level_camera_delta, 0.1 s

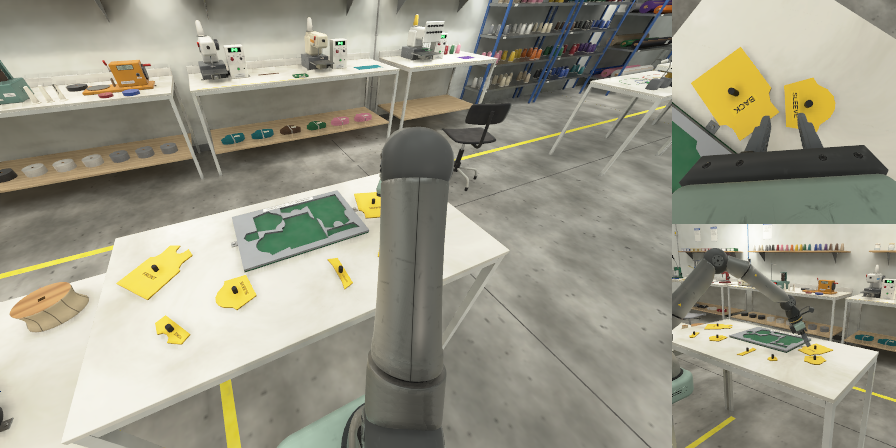R 208 554 725, 20 89 41, 91 -1 -42, 38. Base. Camera 631, 0 66 75, 100 0 0

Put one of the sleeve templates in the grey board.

R537513500499489501500 B500500500
